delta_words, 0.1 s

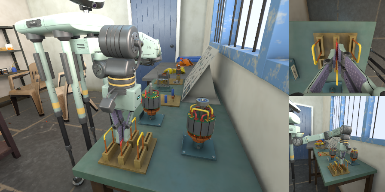R -70 249 341, -7 100 2, -95 -7 30, 3. Base. Camera 341, -2 37 93, 100 5 0

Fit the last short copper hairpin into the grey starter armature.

R up 11 tipaway 0 close 3 B500500500
